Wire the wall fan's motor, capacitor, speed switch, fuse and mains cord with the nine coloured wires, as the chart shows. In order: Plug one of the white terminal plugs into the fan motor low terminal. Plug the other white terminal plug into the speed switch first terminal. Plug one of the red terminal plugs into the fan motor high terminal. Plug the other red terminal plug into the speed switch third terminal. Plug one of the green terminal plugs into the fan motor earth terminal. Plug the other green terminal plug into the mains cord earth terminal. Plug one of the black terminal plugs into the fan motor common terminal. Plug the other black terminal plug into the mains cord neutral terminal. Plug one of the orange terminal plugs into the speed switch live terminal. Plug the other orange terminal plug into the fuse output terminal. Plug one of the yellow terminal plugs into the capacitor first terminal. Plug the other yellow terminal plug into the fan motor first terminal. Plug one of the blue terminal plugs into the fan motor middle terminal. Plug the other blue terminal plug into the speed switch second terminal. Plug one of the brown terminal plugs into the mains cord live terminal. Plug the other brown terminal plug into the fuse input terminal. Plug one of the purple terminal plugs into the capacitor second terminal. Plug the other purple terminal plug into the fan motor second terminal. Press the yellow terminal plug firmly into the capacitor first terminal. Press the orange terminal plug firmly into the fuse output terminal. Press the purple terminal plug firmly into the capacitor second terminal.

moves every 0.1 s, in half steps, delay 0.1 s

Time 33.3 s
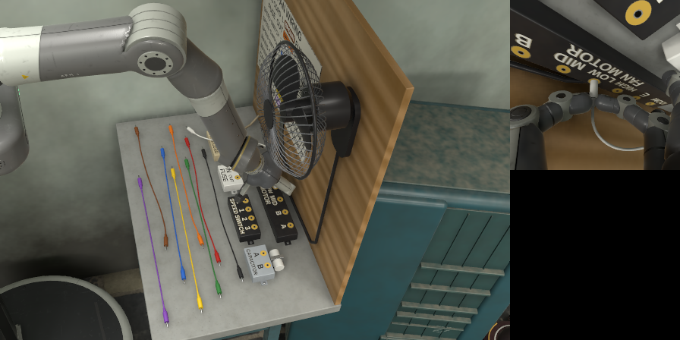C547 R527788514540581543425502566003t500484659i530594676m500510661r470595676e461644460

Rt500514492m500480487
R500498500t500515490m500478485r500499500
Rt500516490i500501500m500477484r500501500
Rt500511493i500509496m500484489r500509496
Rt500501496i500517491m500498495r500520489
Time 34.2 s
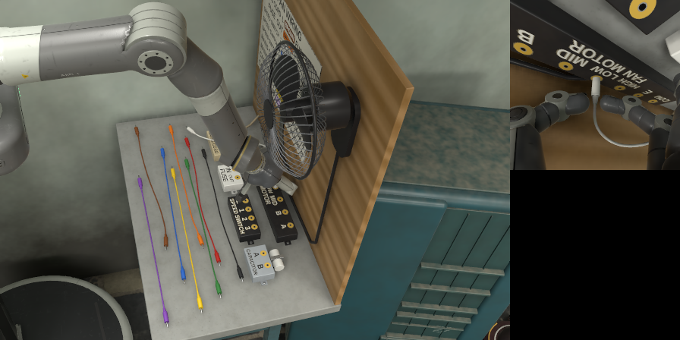C547 R529787514541580543426502567017t500479658i530607670m500519660r470618662e461644461

Rt500499500i500520485m500501500
R492502501i500519483
R498492500i500504496
R498484500
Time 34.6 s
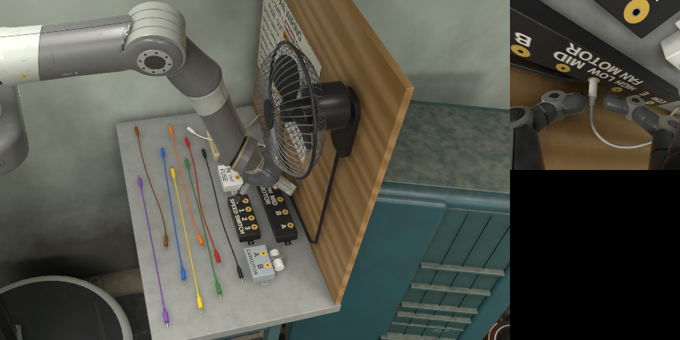C547 R527787514540581543425502566020t500478658i530626656m500521660r470624657e461643461

R498468500i500499501
R494456501
R485450511i500502498
R472448523
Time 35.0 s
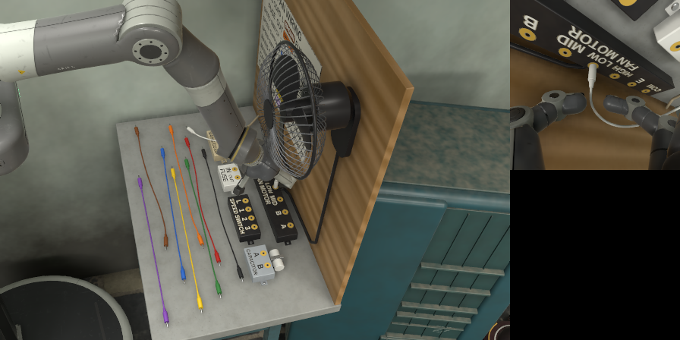C547 R526778515540581544425502566020t500478658i530623659m500521660r470624657e459635461

R456450540502496500500
R441454555504490496500
R430468564509478493500i500503497
R423482571511466489500
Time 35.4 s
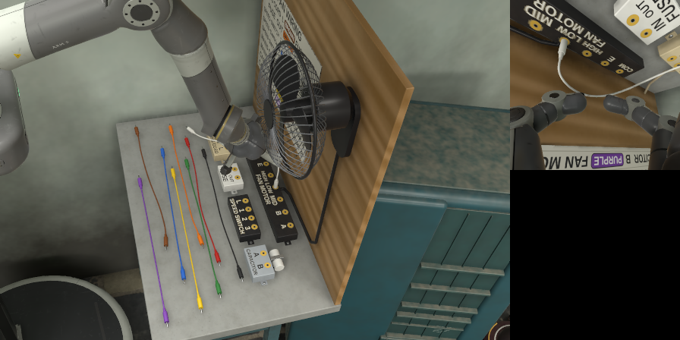C547 R513768526538578550419502559020t500478658i530623659m500521660r470624657e454624469

R419500575511456487500
R414512580509450485500
R412516584506446484500
R414518582499444486500
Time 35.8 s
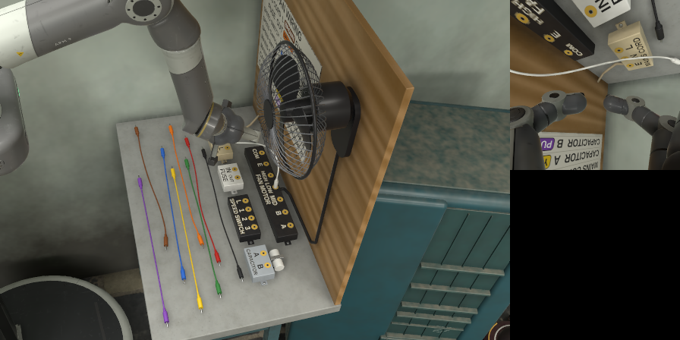C547 R494769544525571566404509527020t500478658i530622659m500520660r470624657e454627474

R420516577493446487500
R425516573489448491500
R438516562484452494500
R451520550482458496500
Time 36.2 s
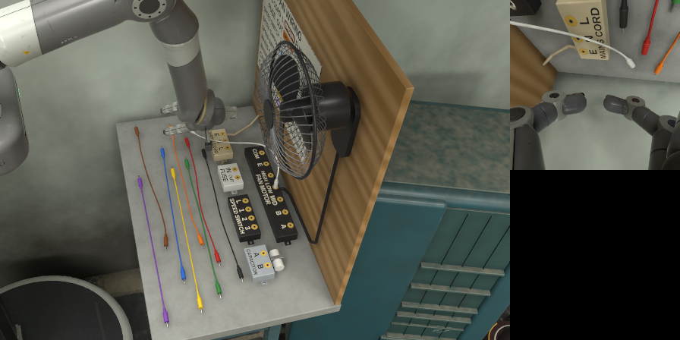C547 R477773560504575566402517486020t500478658i530622659m500520660r470624657e453630483

R464524539482462498500
R473530530480466500500
R482536522478466502500
R486540519476464504500
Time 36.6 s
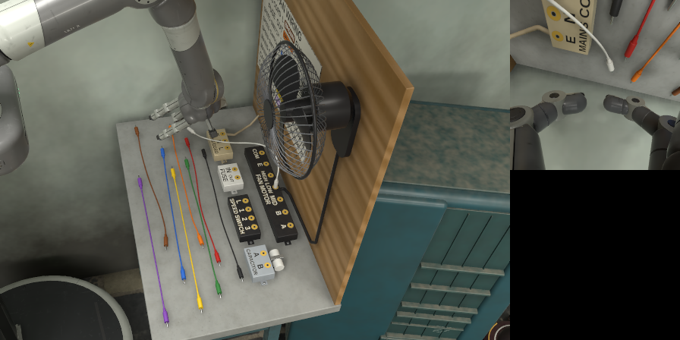C547 R470780567488584553410514458020t500478658i530622659m500520660r470624657e448633501

R490542517473464507500
R491540513473464509500
R493532509473468509500
R497522506477474508500
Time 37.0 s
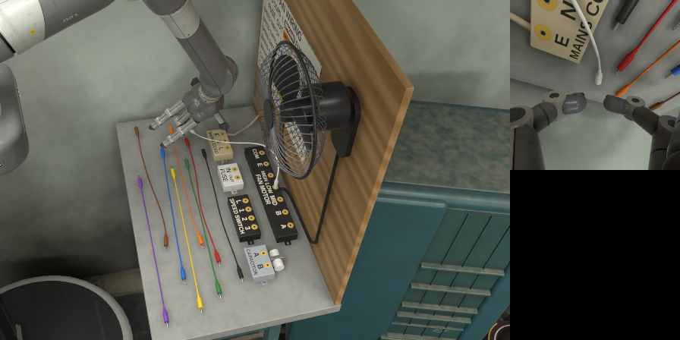C547 R468788569471591530425497434020t500478658i530622659m500520660r470624657e438645520

R498510504485484505500
hold
hold
hold
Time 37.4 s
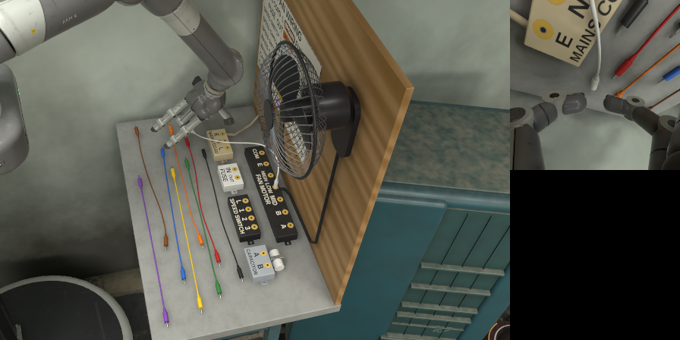C547 R468790569467592521430491429020t500478658i530622659m500520660r470624657e436650524

R500510496500514500500
R497520494500526500500
R495524491502530500500
R497520494502528500500
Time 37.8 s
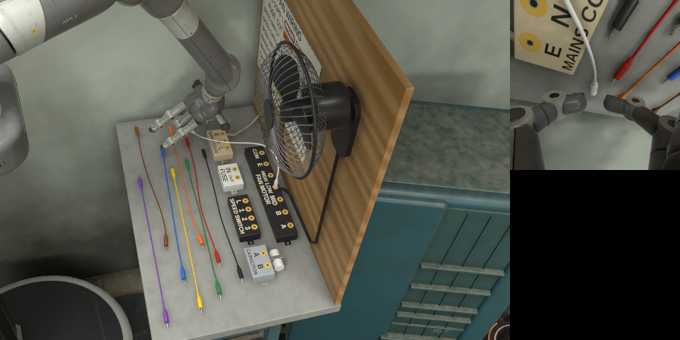C547 R467793568470592527420491441020t500478658i530622659m500520660r470624657e437650523

R498516496500518500500
R500514498
R500518500
R500522500
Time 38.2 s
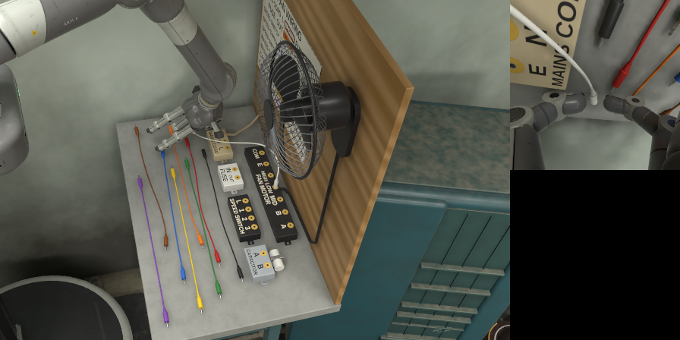C547 R467797568472592529415491448020t500478658i530622659m500520660r470624657e437652523

R500520500
R500514500i500502498
R500510498i500504496
hold
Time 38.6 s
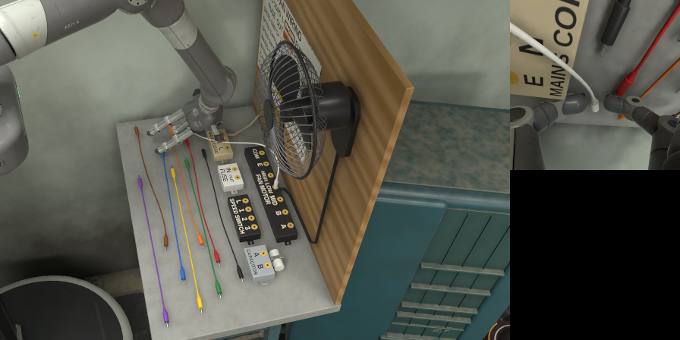C547 R467799568472592529415490448019t500478657i530625657m500520660r470624657e438654523

Ri500501499
Rt500498502i500501499
Ri500498501
Rt500503501m500495500
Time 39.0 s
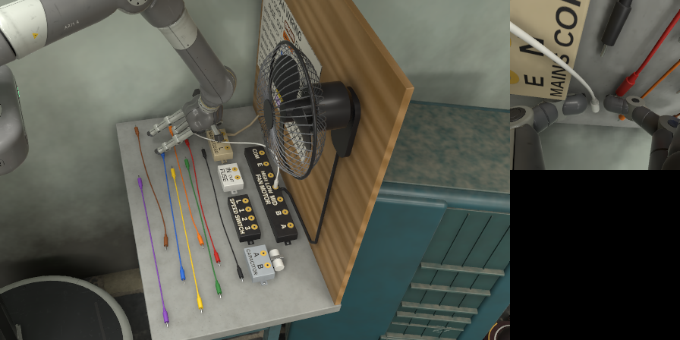C547 R467799568473592529415491448018t500479657i530626656m500520660r470624657e438654523

Ri500499501
Rt500504501m500495500
Rt500503501m500495500
Rm500495500
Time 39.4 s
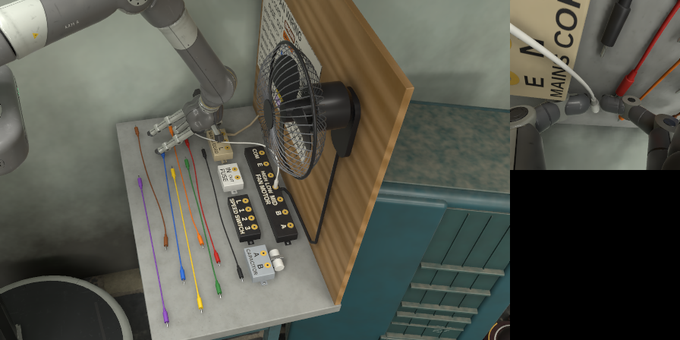C547 R467799568472592529415490448009t500482657i530626656m500515660r470624657e437654523

Rt500502501m500495500
Rt500503501m500495500
Rt500501500i500499501m500496498r500500501
Rt500501499i500497503m500496497r500496503
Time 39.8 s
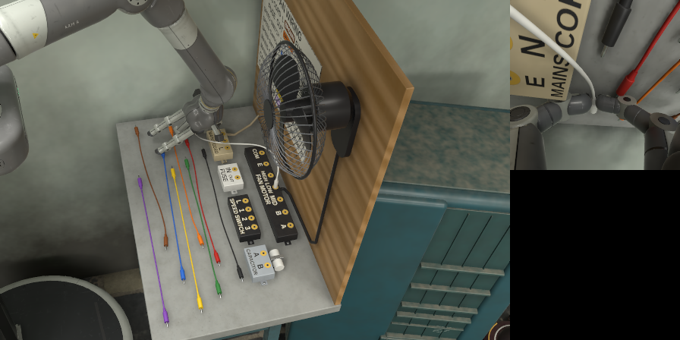C547 R467799568473592529415491448004t500484657i530626656m500511660r470625657e438654523

Rt500503499i500495504m500494497r500494505
R498504498t500504499i500494505m500493497r500496504
R498496498i500493506r500501499
R498486498t500505498i500493506m500492495r500502498
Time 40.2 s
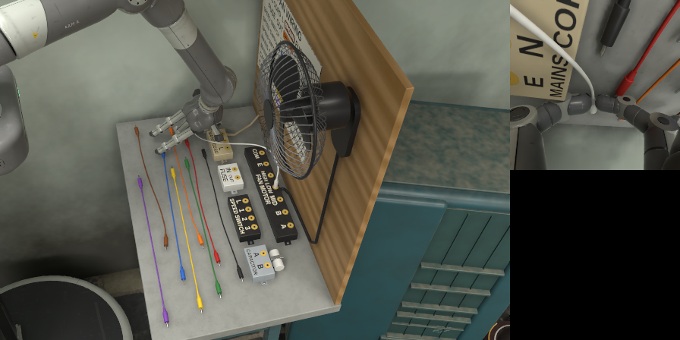C547 R467799568472592528415490448003t500484657i530623658m500510660r470616664e437654523

R500474500t500506498i500492506m500491495
R500472500t500507497i500493506m500490494r500501499
R500478500i500492506m500489494r500501499
R500488500t500507496i500492505m500488493r500499501
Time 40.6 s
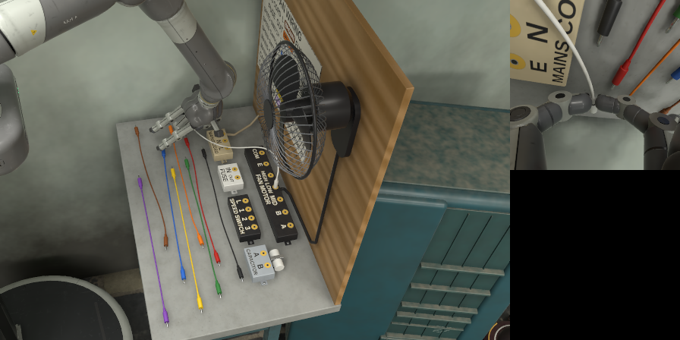C547 R467794568473592529415491448003t500484658i530615666m500510661r470612667e437648523

Ri500494504r500498501
Ri500493505r500498501
Ri500492505r500498501
Ri500494503r500494503
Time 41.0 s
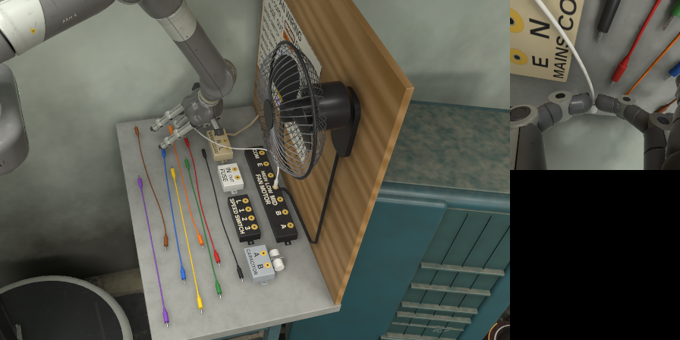C547 R467793568473592529415491448003t500484658i530605672m500510661r470609669e437648523

R502492498503498494500i500499501r500494504
R505480492506496484500i500498501r500493504
R508458483508494475500
R511438473509492471500i500501499
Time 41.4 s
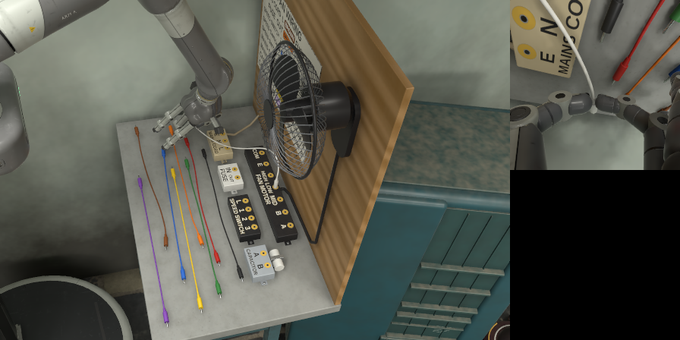C547 R468789566482593532416503445003t500484658i530601674m500510661r470602674e437639520

R516426463505492466500i500499500r500497501
R518424458501494464500t500509495m500486492
R523434452497496466500t500508496i500497502m500488493r500497501
R527454444495498469500t500509495i500497501m500486492r500496502
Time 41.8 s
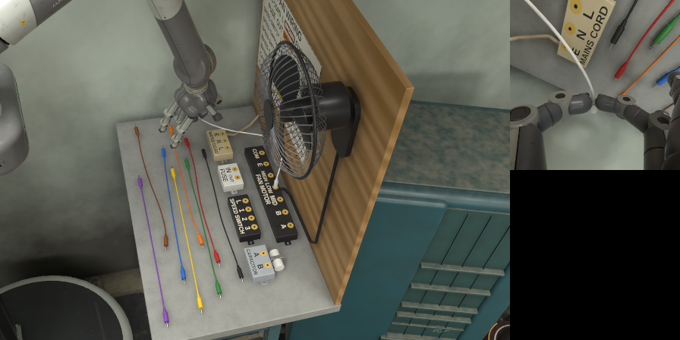C547 R473773557506594533423525441003t500484658i530600674m500510661r470598675e437619506

R534472437491498471500t500510494m500484490
R541484426487498471500t500511493i500499500m500481488e542488400
R546488418481498468500t500513492i500497501m500479486e527494426
R553492409475500467500t500514491m500477484e509494465
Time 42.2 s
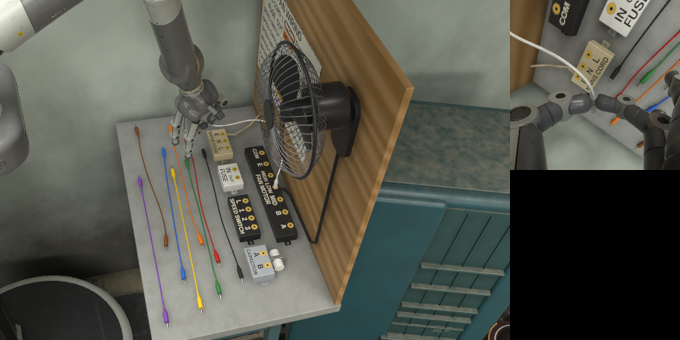C547 R482768541527593524432536437003t500484658i530597675m500510661r470595677e444615486

R558494401467500467500e491490507
R560494395461498468500
R562494393455498470500
R562494393451498471500
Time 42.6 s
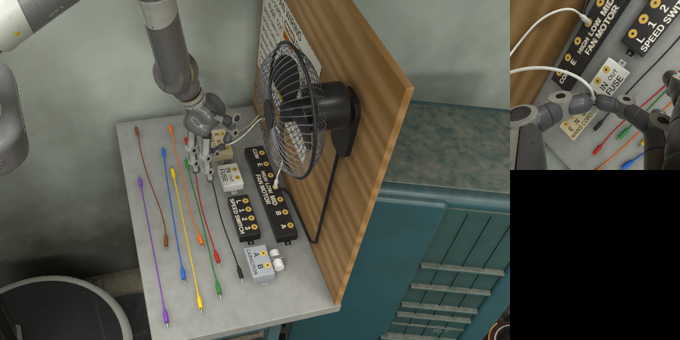C547 R496767517549587500441532426003t500484658i530595676m500510661r470595677e442613491

R562496397448496475500
R559502403450494479500
R550518420453494483500e507558551
R536538443459494488500e513576549
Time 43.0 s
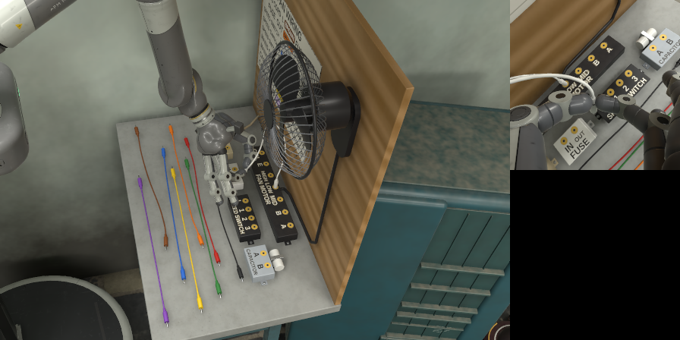C547 R509767496562574473449512415003t500484658i530595676m500510661r470595677e442621501

R523552470471496491500
R513560489484498495500
R507552495
R504536498
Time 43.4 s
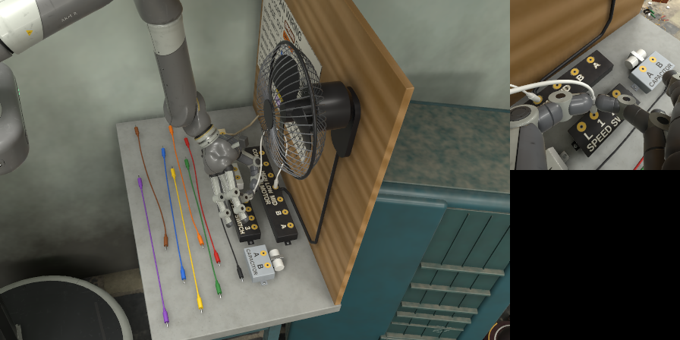C547 R512779491565567465451501413003t500484658i530595676m500510661r470595677e445637508

R502518500
Rt500511493i500499501m500481488r500499500
Rt500508496i500496501m500486492r500497501
Rt500507496i500498501m500487493
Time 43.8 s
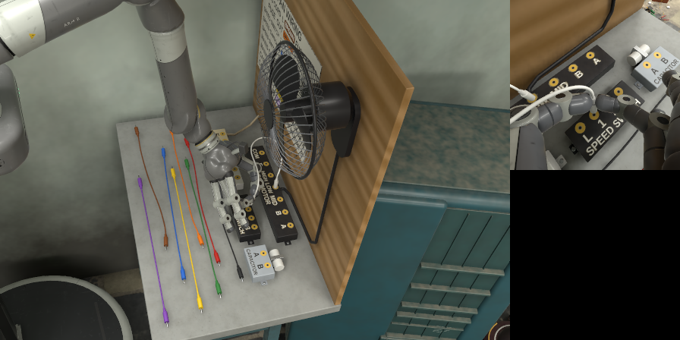C547 R512781491565567465451501413003t500484658i530593677m500510661r470593677e445639509

Rr500499500
Ri500502499r500501499
hold
R500504500
R500512498
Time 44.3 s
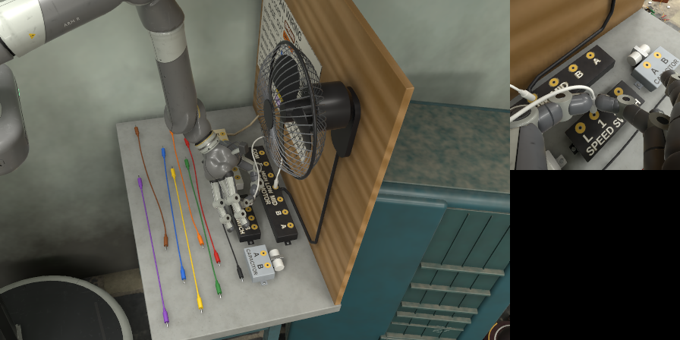C547 R512781491565567465451501413003t500484658i530593677m500510661r470593677e445639509

R500516498
R500514498
R500510500
R498508500
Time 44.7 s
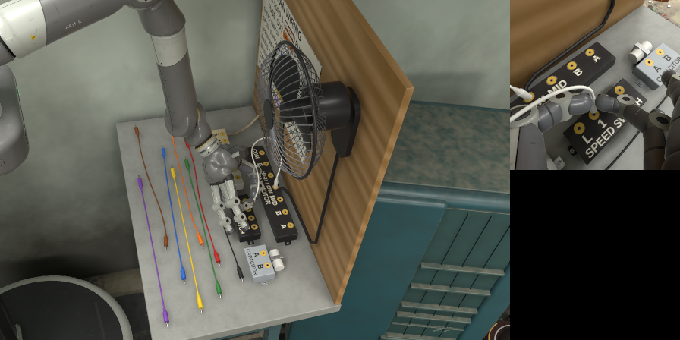C547 R512784491565567465451501413003t500484658i530594676m500510661r470593676e446642509

R496508502502500502500
R494506503505500509500t500509496i500501500m500486492r500501500
R489508505508500517500t500510495m500484490
R485508505512500521500t500511494m500482489
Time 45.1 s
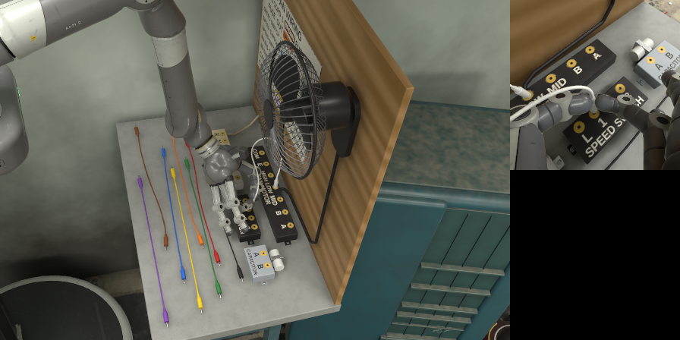C547 R512785491563570466451502413003t500484658i530594676m500510661r470594676e447640506

R485510505514500523500t500513493m500479487
R492512503514500525500t500514492m500477485
R498510502510500519500i500499500m500478485
R498514502m500477484
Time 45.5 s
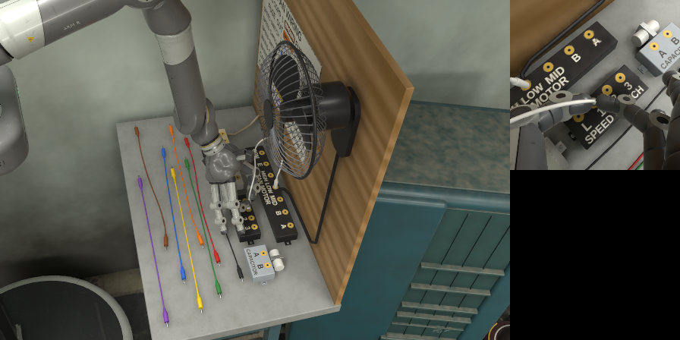C547 R510786492550582473451501413003t500485658i530595676m500511661r470595676e449635499

R498518504t500515490m500475482
R498520504i500501500
R498520502502500502500
R498516502t500515491
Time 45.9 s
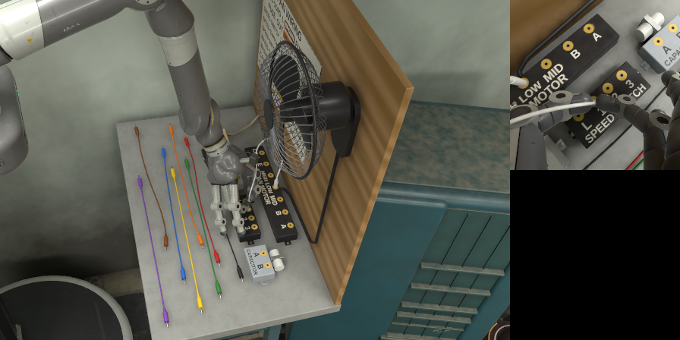C547 R510788492549583474451501413003t500485658i530594676m500511661r470595676e450636499

hold
hold
R498510502
R496504502
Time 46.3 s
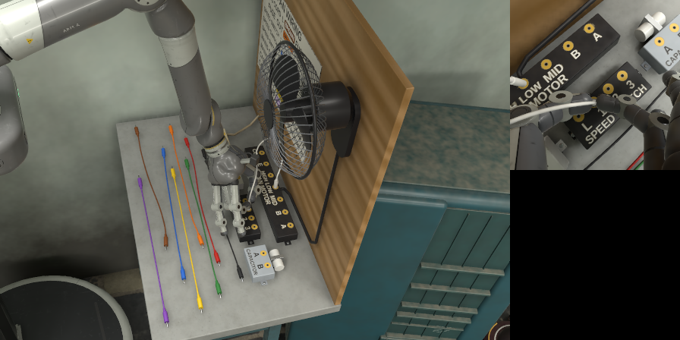C547 R510788492549584474451502413003t500485658i530595676m500511661r470595676e450636499

R496500502
R498498502
hold
R498498502
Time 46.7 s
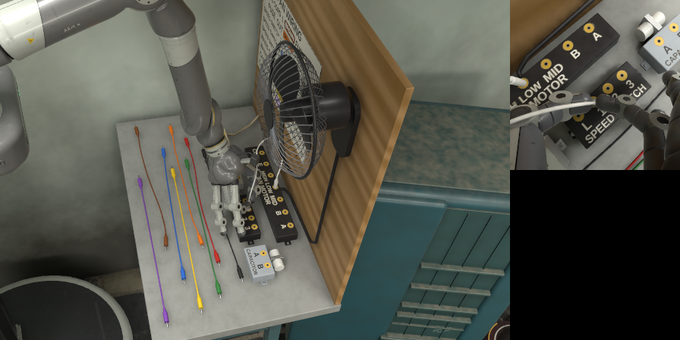C547 R510788492548584474451501413003t500485658i530595676m500511661r470595676e449636499

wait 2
Rt500513491i500503499m500477484r500503499
Rt500505496i500514492m500490492r500514492
Rt500496499i500523486m500504497r500524485
Rt500493501i500520487m500509499r500521486
Rt500492501i500517487m500511500r500514490
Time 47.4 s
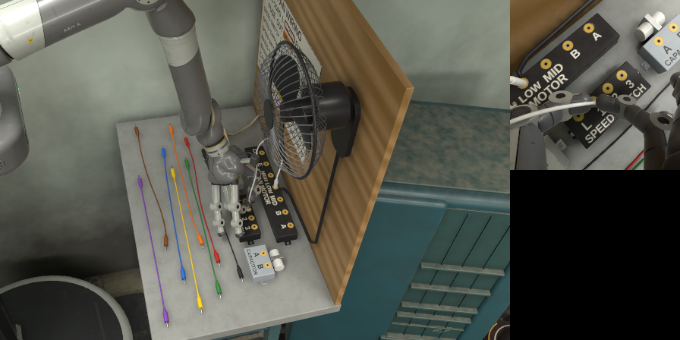C547 R510788492548584474451501413005t500483658i530612667m500512659r470612666e449635499

Rt500495500m500507501r500508493
Rr500506496
Rr500504497
R498496502
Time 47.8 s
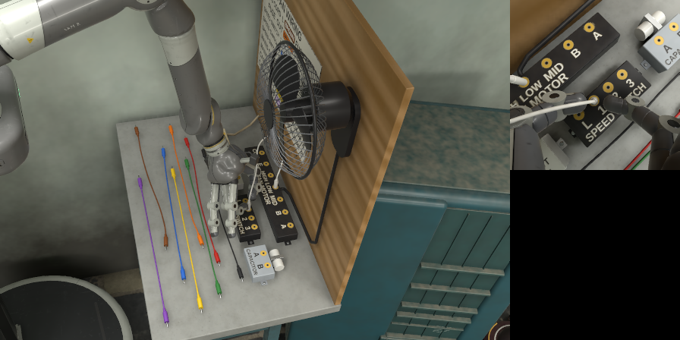C547 R510788492548584474451502413020t500478658i530624657m500520660r470624657e449635499

R496490504
R489480505e494480495
R483470508
R479456514500496502500
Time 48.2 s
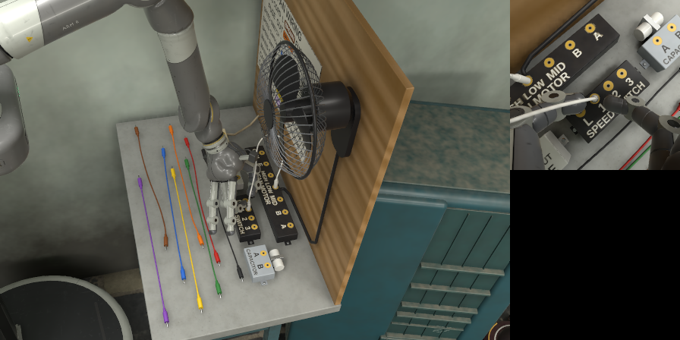C547 R508784493548584475451502413020t500477658i530624657m500520660r470625657e448631498

R472446521502488504500
R467440533503484506500
R462440543503482506500
R454452558503478506500
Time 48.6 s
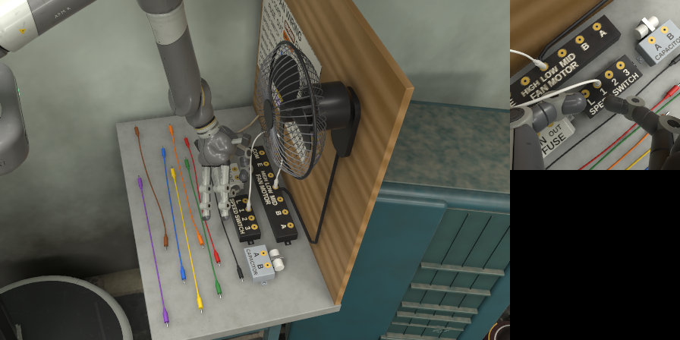C547 R502772499548586481459502409020t500477658i530624657m500520660r470625657e441617497

R443470573503476508500
R436492584501474508500e476482520
R429508594499472506500
R427518595497472506500
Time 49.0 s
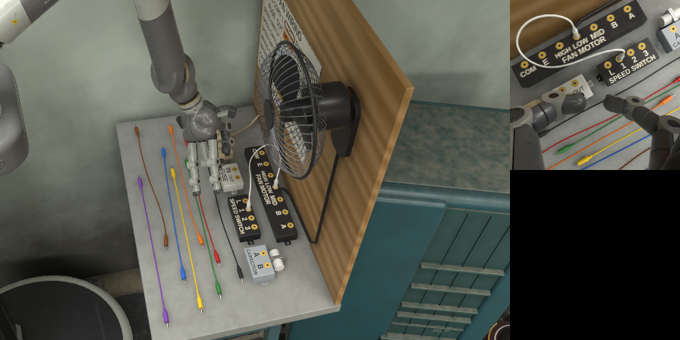C547 R489767516546588491478502403020t500477658i530624657m500520660r470625657e435612502

R424522599495470506500
R426524597494470503500
R433526588494472503500
R443534575492472503500e483532547
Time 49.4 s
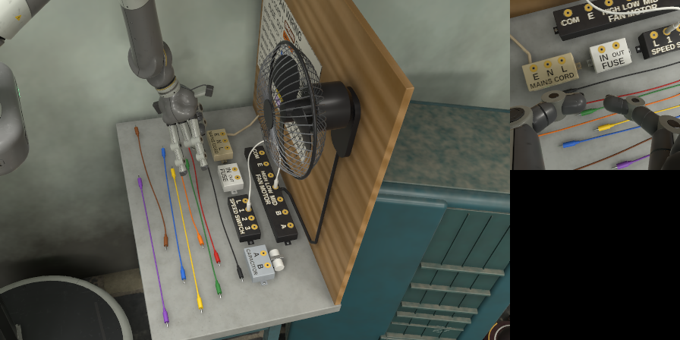C547 R472772538544590497500497400020t500477658i530624657m500520660r470625657e429616515

R456546558490474503500
R472554538490476503500
R482556524490478503500
R489548515490480501500
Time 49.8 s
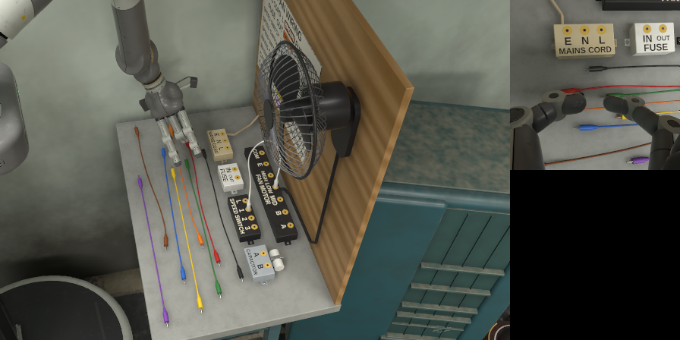C547 R464783549543590498520489403020t500477658i530624657m500520660r470625657e427627523

R493532509492484501500
R497518506494490501500
hold
hold
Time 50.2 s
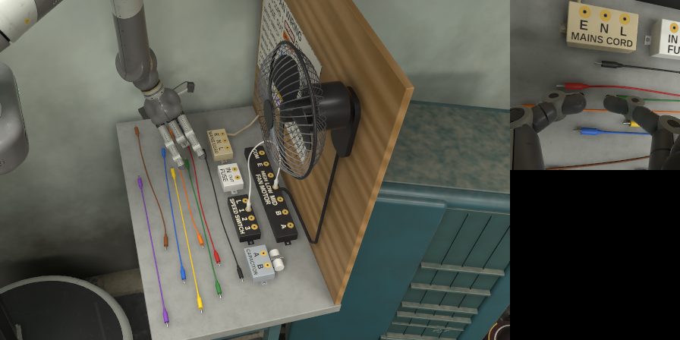C547 R462789551542591497529483406020t500477658i530624657m500520660r470625657e427632526

hold
hold
R516502506
R531508511
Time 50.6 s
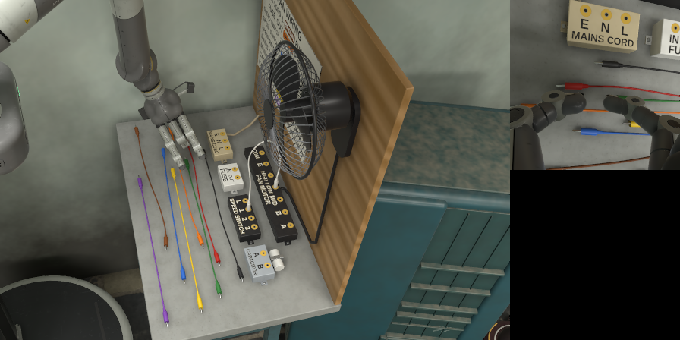C547 R463789552542591497529483406020t500477658i530624657m500520660r470625657e427632526

R539518512
R537524512
R523528508
R512526503
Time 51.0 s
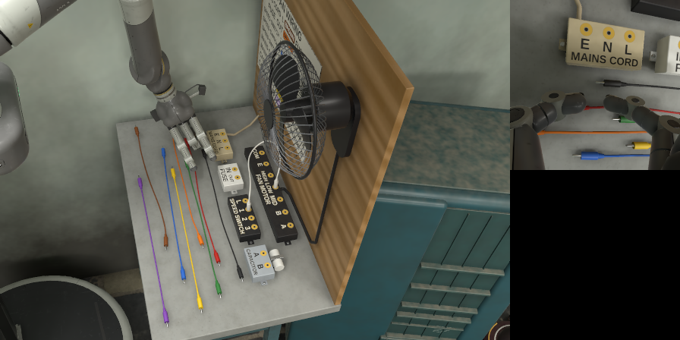C547 R471794554542591497529483406020t500477658i530624657m500520660r470625657e430638526

R504522500
R500518500
R490510497
R482502494
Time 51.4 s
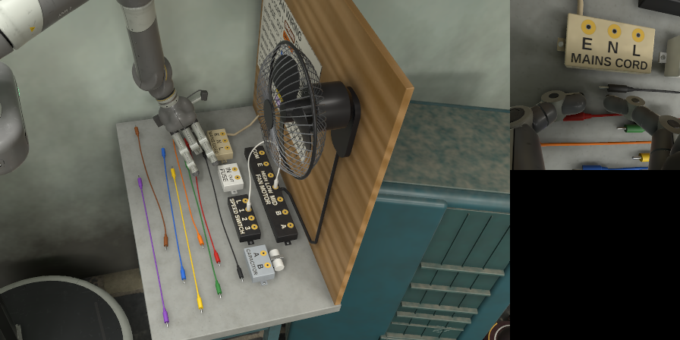C547 R470798554542591497529483406020t500477658i530624657m500520660r470625657e430642527

R478498494
R480494494t500501500
R490482497
R502466500
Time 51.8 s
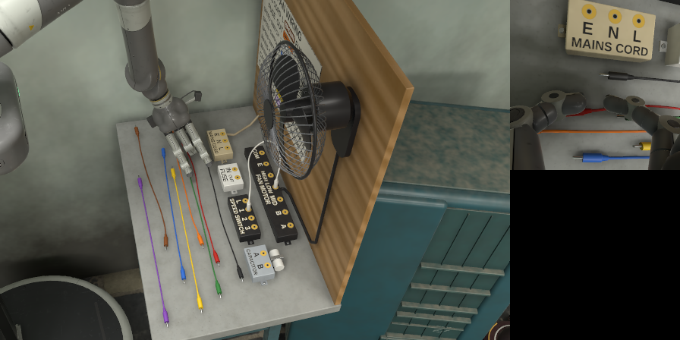C547 R467796553542591497529484406020t500478658i530624657m500520660r470625657e429639528

R504462500e504470484
R506466501e504472484
R504482498e499484494
hold
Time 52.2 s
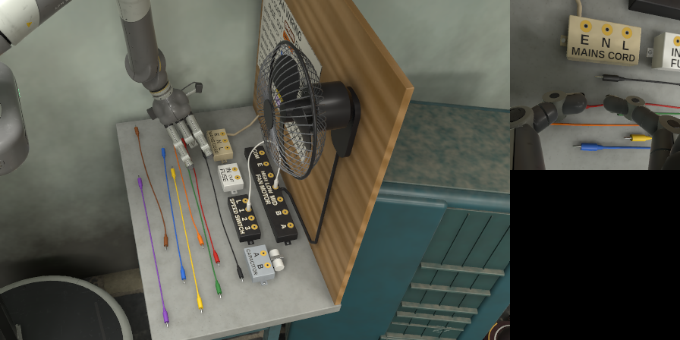C547 R468790553542591497529484406019t500478658i530624657m500520660r470625657e429633525

hold
hold
R500496500515514507500
R498490498533528515500
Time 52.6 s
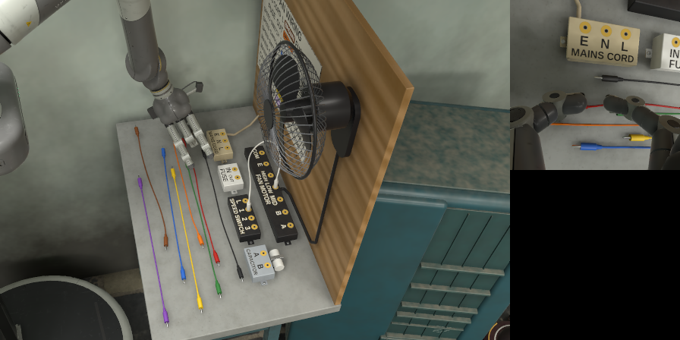C547 R468790553540592500525488404019t500478658i530624657m500520660r470625657e430632524

R500484496538534520500
R498484496538536524500
R494484497536536527500
R492486499535538531500
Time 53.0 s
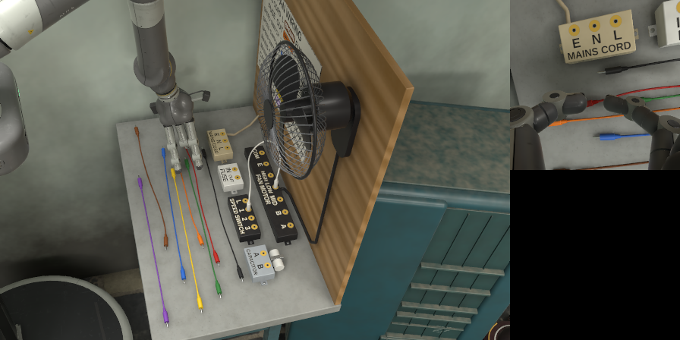C547 R467786553526595516498517402019t500478658i530624657m500520660r470625657e442629506

R490486497533538533500
R490486497529538535500
R490490499525538537500
R488494501522538538500
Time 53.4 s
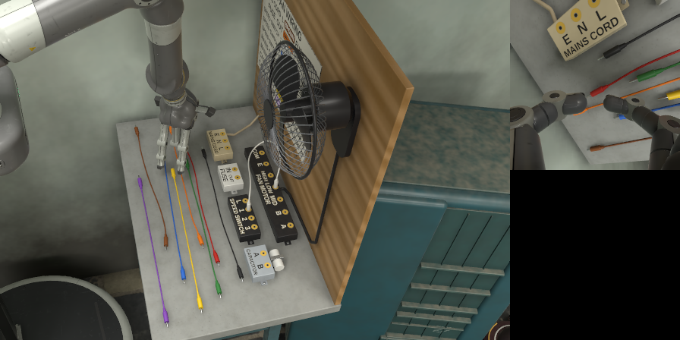C547 R464784553509595531463532413019t500478658i530624657m500520660r470625657e451630489

R488500501516538538500
R490506501513538537500
R489510505507538537500
R492516503500540538500
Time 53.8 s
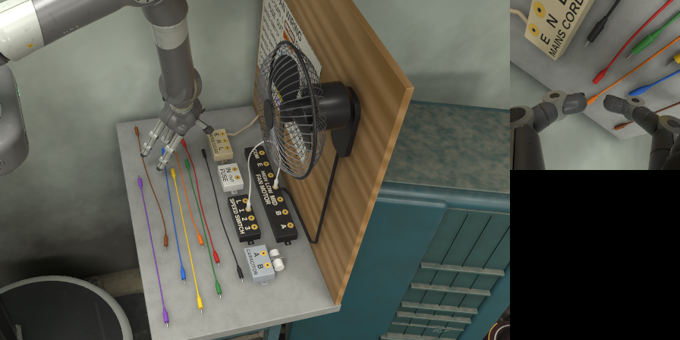C547 R461785554493592540431525432019t500478658i530624657m500520660r470625657e448629497

R496520502495542536500
R498522498489542533500
R498516500485542531500
R498512502484540525500
